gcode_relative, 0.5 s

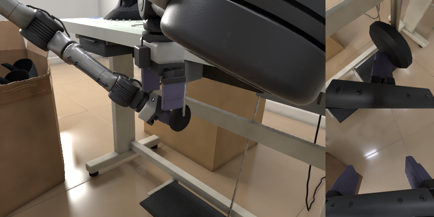R 355 -269 681, 1 1 -100, -32 -95 -1, 94. L 562 -92 497, 66 -51 -55, -70 -68 -22, 0. Camera 27 -629 854, 63 67 -39, 74 -67 2

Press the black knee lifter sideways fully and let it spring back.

T1 G91 G1 X-0.1 Y-0.3 Z0.0
T2 G91 G1 X0.4 Y-33.6 Z-0.4 A0.1 B0.0 C0.2 S0.3
